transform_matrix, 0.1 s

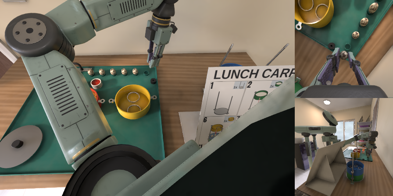R 580 -300 81, 0 19 -98, 100 1 0, 24. Base. Head -33 55. Camera 217 -39 437, 48 -31 -82, -54 -84 0
matrix: -0.011 1.000 -0.001 0.580 0.982 0.011 0.190 -0.300 0.190 0.001 -0.982 0.081; gripper: 0.024
base: 0.000 0.000 0.000
head: -0.576 0.958

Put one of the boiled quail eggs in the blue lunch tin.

matrix: 0.031 0.999 0.007 0.546 0.981 -0.032 0.190 -0.338 0.190 0.001 -0.982 0.100; gripper: 0.023
